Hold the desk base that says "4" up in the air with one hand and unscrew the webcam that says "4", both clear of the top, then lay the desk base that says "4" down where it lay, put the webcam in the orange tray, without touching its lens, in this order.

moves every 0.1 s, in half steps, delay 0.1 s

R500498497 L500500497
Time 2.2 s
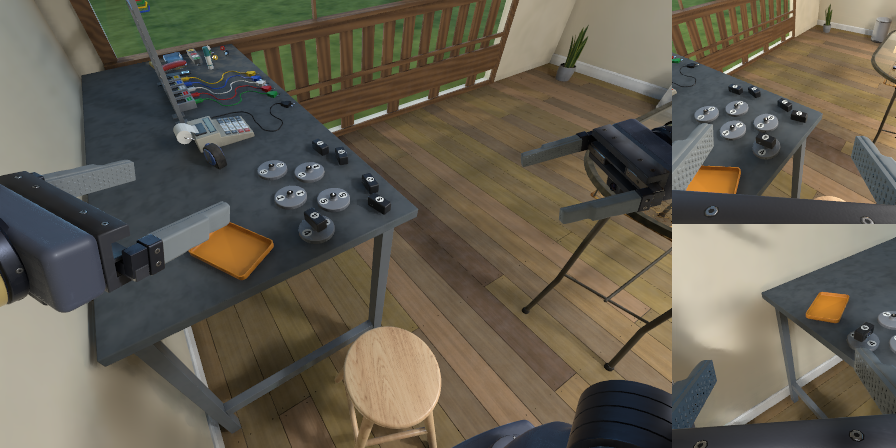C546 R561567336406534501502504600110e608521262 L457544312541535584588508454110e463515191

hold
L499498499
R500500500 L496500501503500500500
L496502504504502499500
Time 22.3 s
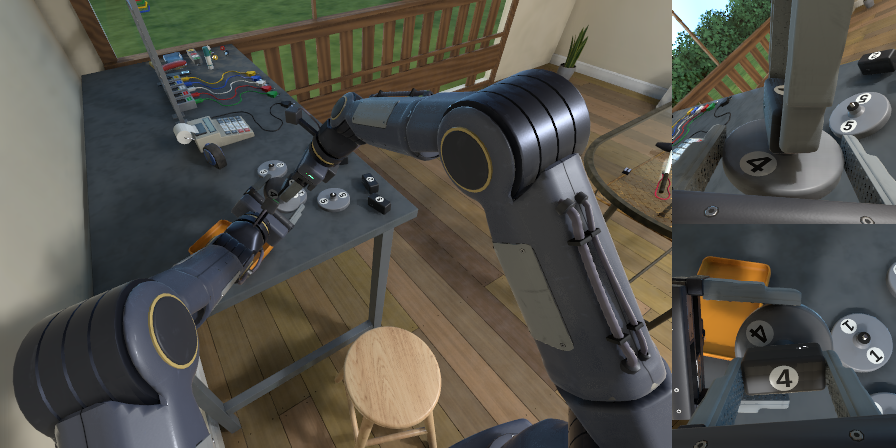C546 R466610390438577516515491598059e533535314 L463615393530518594569564465089e453556277

R502498496574408480500 L502498496494506500500
R500498497574408480500 L500496497496506501500
R500498497573408481500 L500496497496506501500
R502498496573408481500 L502498496496508501500
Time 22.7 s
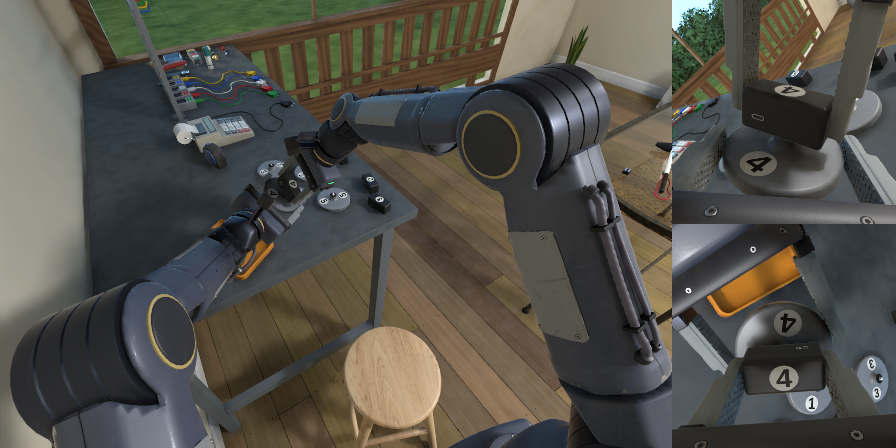C546 R466610390438577517450445566059e539535317 L463615393535522591567562459089e453556276

R503498497573408481500 L503496497496508501500
R503498497574408480500e515506513 L503496497496508501500
R502498496574408480500 L500498497496508501500
R500500497573410481500 L499498496496508501500
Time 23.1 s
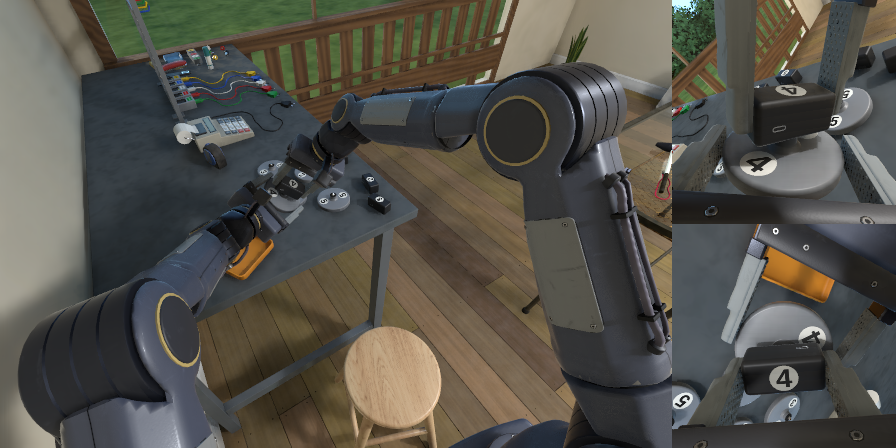C546 R466610390438576517422440484059e544535320 L463615393539527588564561453089e454556277

R500498497571410480500 L500498497494506503500
R501498499573410478500 L501496499496506501500
R502498496574410480500 L500496497497508503500
R500498497574408480500 L499496496496508504500
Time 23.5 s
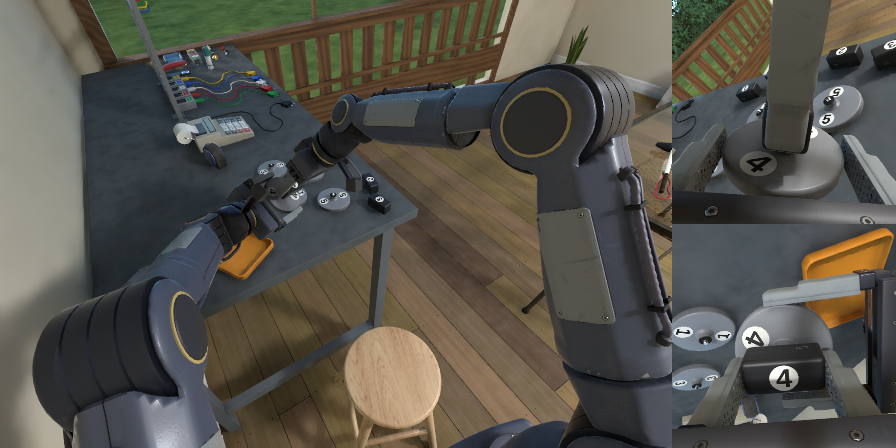C546 R466610390438576517453480414059e549536323 L463615393544531584561559447089e455557278

R502498496573408478500 L502496496494506503500
R503498497571410480500 L502498496496506504500
R503496497573410481500 L500498497496506504500
R503496497574410480500 L500498497497508503500
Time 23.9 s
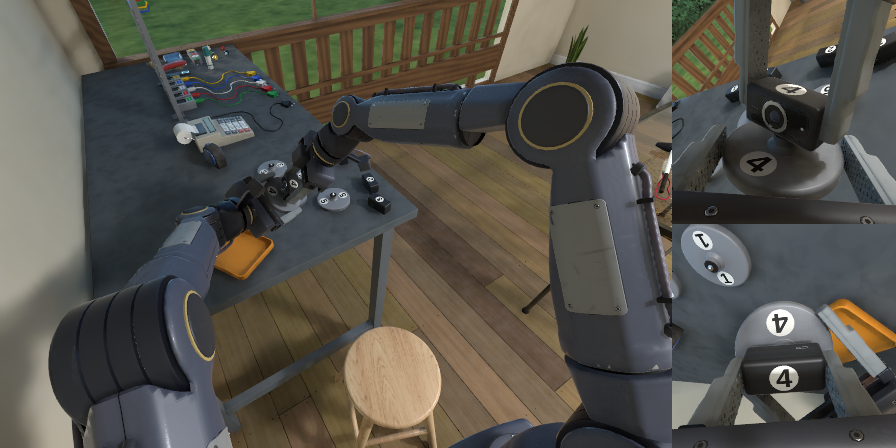C546 R466610390437576516520536409059e554539327 L463615393548535581557558441089e456558279

R503494497574408480500 L500498497496508501500
R503494497573410478500 L497498497494506503500
R503494497557430485500e510508510 L499498496497504503500
R503496494526468492500 L496500496499502501500
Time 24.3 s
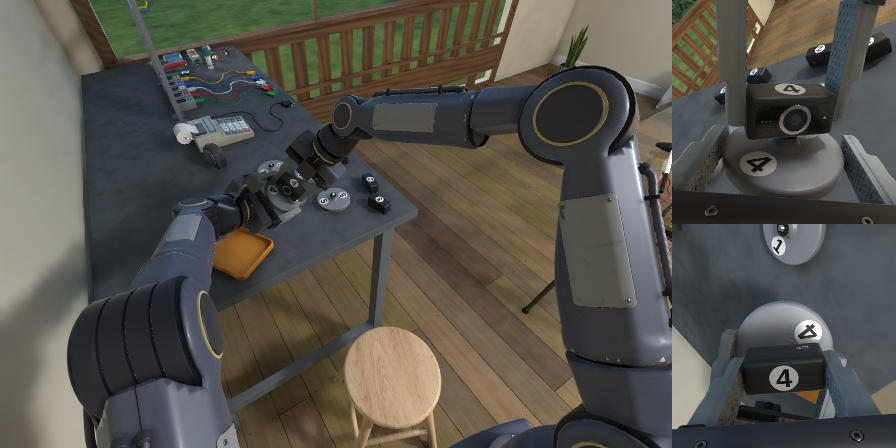C546 R467610390438577517572564473059e559541330 L464615393552539576552556436089e457560280

R502496496506492497500 L496500496
hold
hold
R500498497500500500511
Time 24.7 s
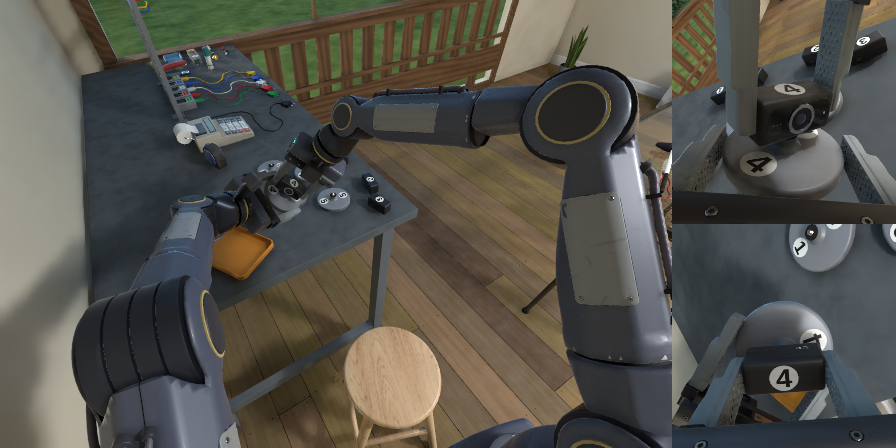C546 R467610390438577516577564491059e559541330 L464615393552540575551555435089e457560281

R497500497500500500521
hold
hold
hold
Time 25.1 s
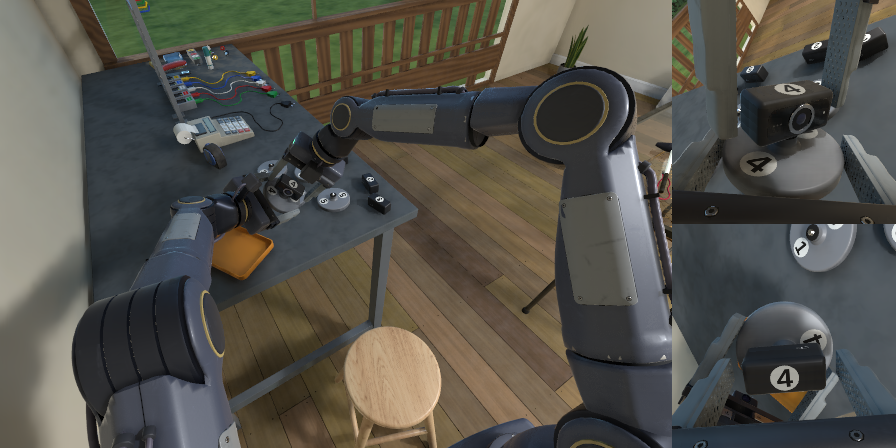C546 R466610390438577516577564491080e559542330 L463616393552541575551556435089e457560281

R500500497494508503500
R500500497469538507500 L501494499504496499500
R500498497440572515500 L501494499506494497500
R499496496430588519500 L500496497506494497500
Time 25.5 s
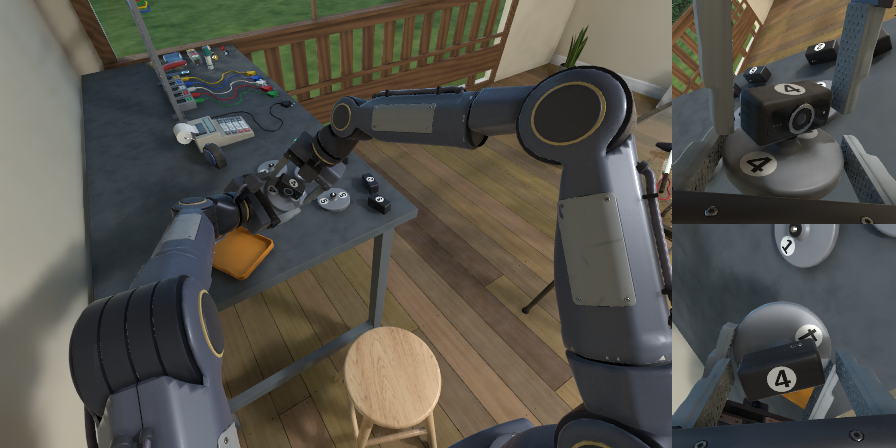C546 R466610390438577516569563466080e558541330 L463615393551539577553556437089e457560280

R500498497429590517500 L499496496507492499500
R500498497427590519500 L499496496507492499500
R500496497426592520500 L500496497506492497500
R500498497427590519500 L500498497506492497500
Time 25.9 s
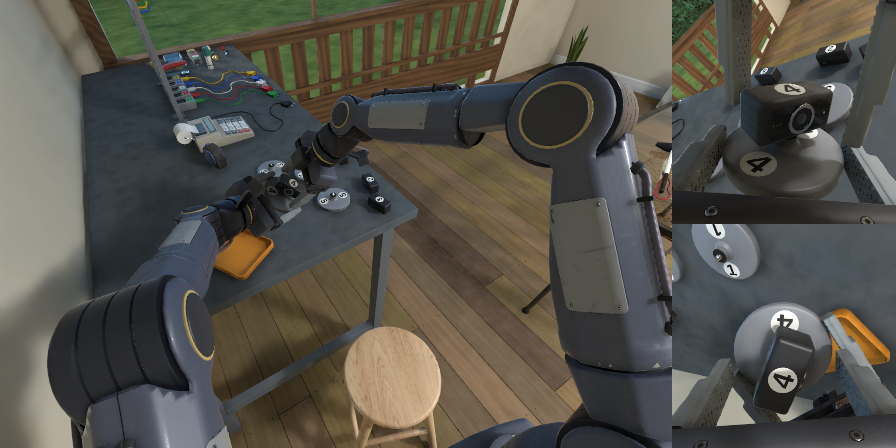C546 R466610390438577516514532406080e554538327 L463615393547535581557558442089e456558279

R500498497427588519500 L500496497509492497500
R500498497427592519500 L500496497509494497500
R500498497427592519500 L500496497507494499500
R500498497427590519500 L500496497506492497500
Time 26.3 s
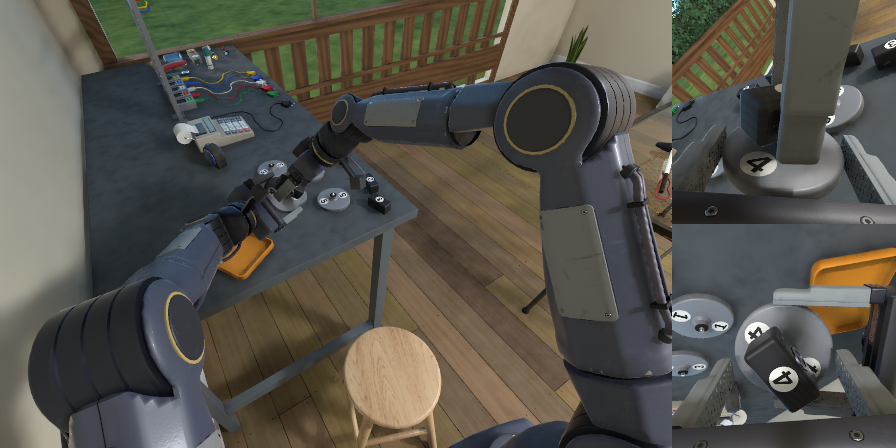C546 R466610390438577517449477417080e549536323 L463615393543530585561560448089e454557278

R500498497427590519500 L500494497506492497500
R500498497426590520500 L500496497507492499500
R502498496426590520500e469500485 L499496496507492499500
R500498497427592519500 L500496497507494499500
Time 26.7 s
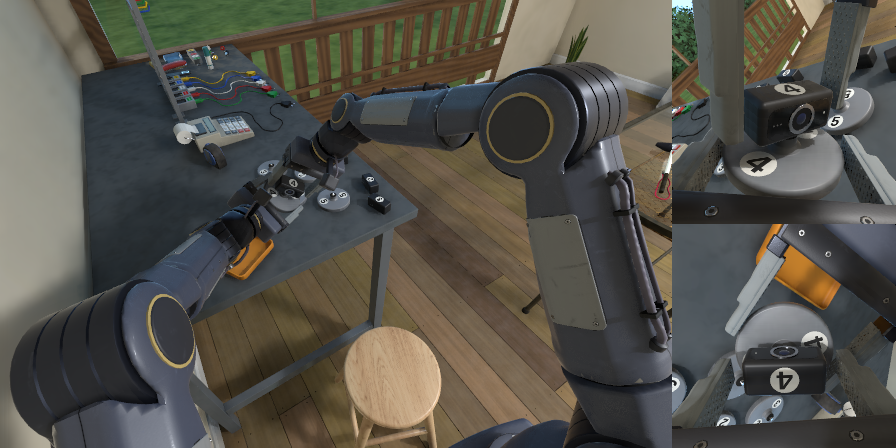C546 R466610390438577516422438490080e544535320 L463615393537525589565562455089e453556277

R499498496427590519500 L500496497507492499500
R500498497427590519500 L500496497506492497500
R501498499427590519500 L500496497506492497500
R500498497427590519500 L500496497507494499500
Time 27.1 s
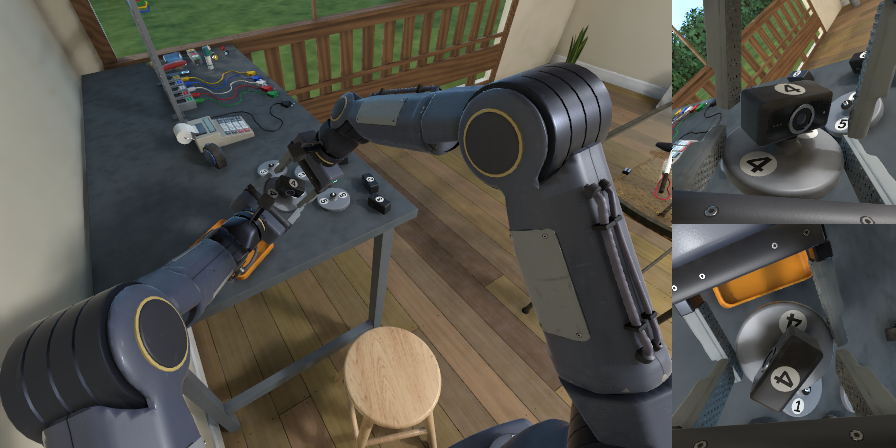C546 R466610390438577516453447570080e538535317 L463615393533521592568562462089e452556276

R500498497427592519500 L501496499507494499500
R500498497427590519500 L501498499507492499500
R500498497429590520500 L502496496507492499500
R501498499427592519500 L502496496507492499500
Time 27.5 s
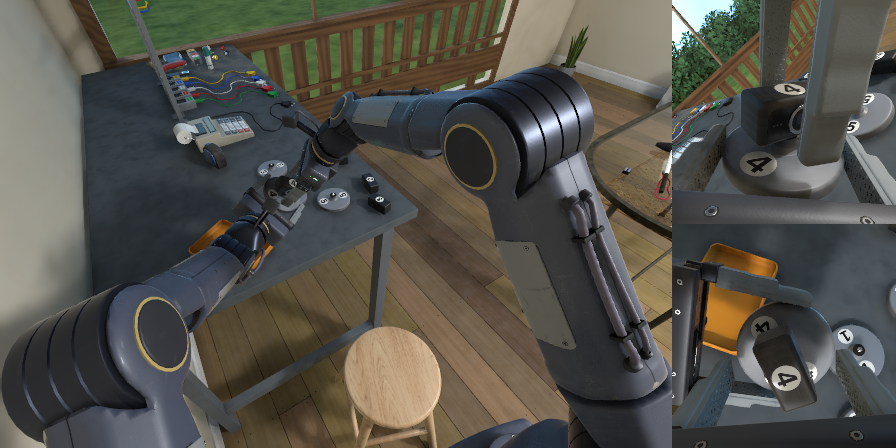C546 R466610390438577516519495598080e534535314 L463615393527516595570564469089e451556276

R500498497427590519500 L500496497506494497500
R500498497427590519500 L499498499504496499500
R500498497432586518500
R501498499459554511500e480508494
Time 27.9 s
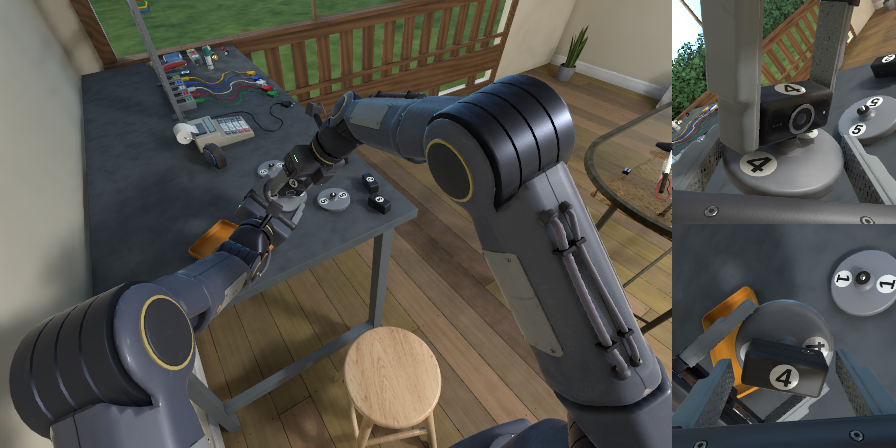C546 R466610390438577516571547552080e529536312 L463615393524513596572564474089e452557277

R500498497486518505500
hold
hold
R501498499501498499467
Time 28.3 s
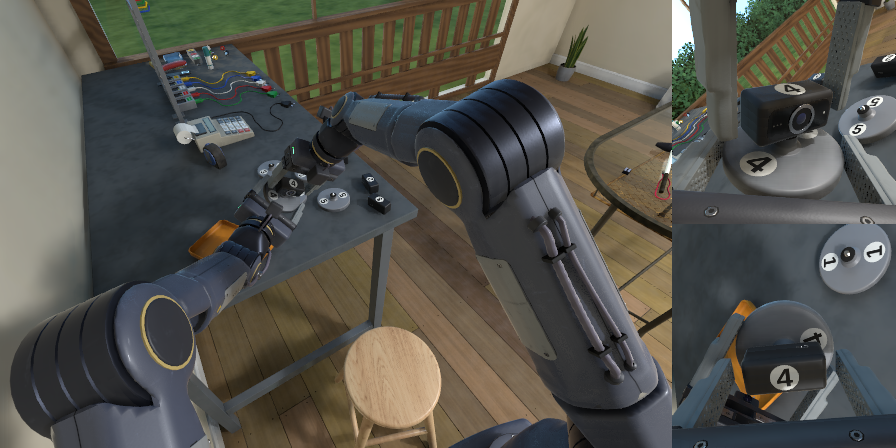C546 R466610390438576516576555534080e527536311 L463615393524513596572564474089e452557277

hold
hold
hold
hold
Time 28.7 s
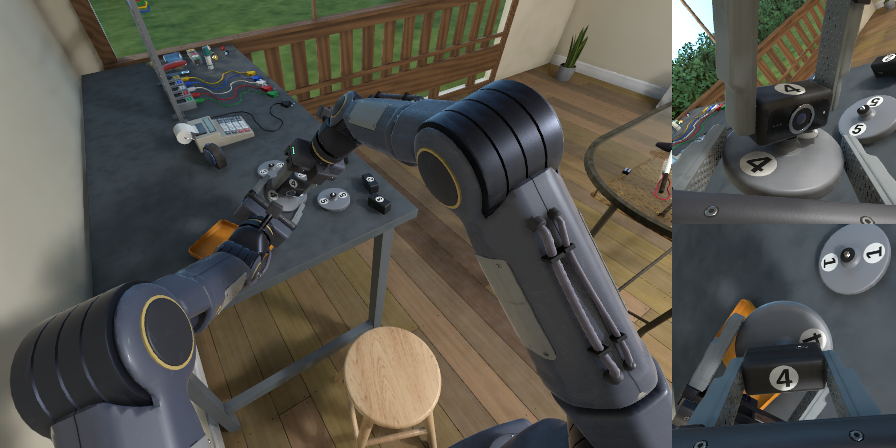C546 R466610390438577516576554535060e527537311 L463615393524513596572564474089e452557277

hold
R500498497506494500500
R500498497531462493500 L502496496497502500500
R502498496559428484500 L503496497494506500500
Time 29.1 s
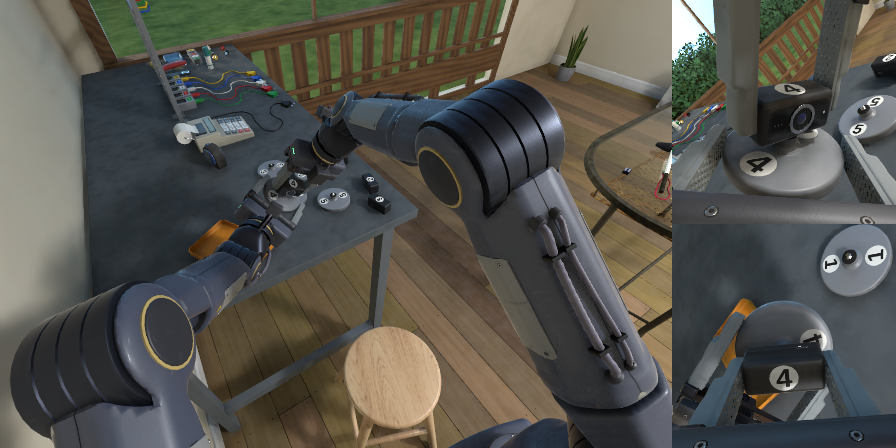C546 R466610390438577516575552542059e527536311 L463615393524513596572564474089e452557277

R501498499571414483500 L503496497496508501500
R500498497574408483500 L500496497496508501500
R500498497573410481500 L503496497494506500500
R500498497574408480500 L502496496494506500500
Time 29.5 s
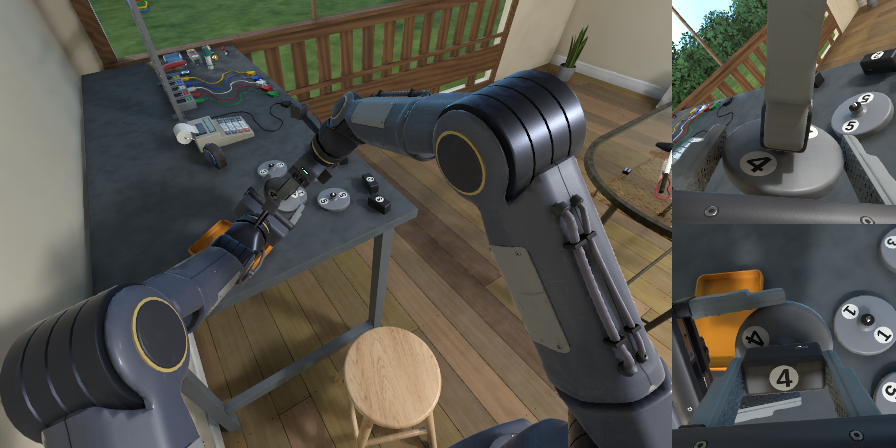C546 R466610390438577516532506594059e532535313 L463615393529518594570564467089e451557276

R500498497574408483500 L501496499496508501500
R500498497574408483500 L501496499496508501500
R502498496573410481500e515504513 L502496496496506501500
R502498496573408481500 L502494496496506501500
